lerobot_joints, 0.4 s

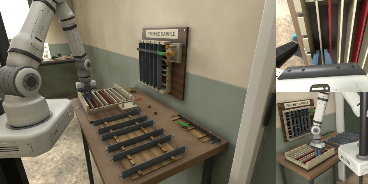R joints -69 29 133 0 17 -48, 197 352 22, 0 0 -100, 90 44 0, 15. Torso joints 518. Base. Camera 493 -622 423, 1 94 -34, 100 -2 -3
{"j1.pos": -68.7, "j2.pos": 29.4, "j3.pos": 133.0, "j4.pos": 0.1, "j5.pos": 17.5, "j6.pos": -47.8, "grip.pos": 14, "t1.pos": 518.5, "forward.pos": 0.0, "left.pos": 0.0, "turn_left.pos": 0.0}

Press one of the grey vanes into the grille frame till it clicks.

{"j1.pos": -68.6, "j2.pos": 27.6, "j3.pos": 133.2, "j4.pos": 0.1, "j5.pos": 19.1, "j6.pos": -47.9, "grip.pos": 14, "t1.pos": 518.5, "forward.pos": 0.2, "left.pos": 0.0, "turn_left.pos": 0.0}
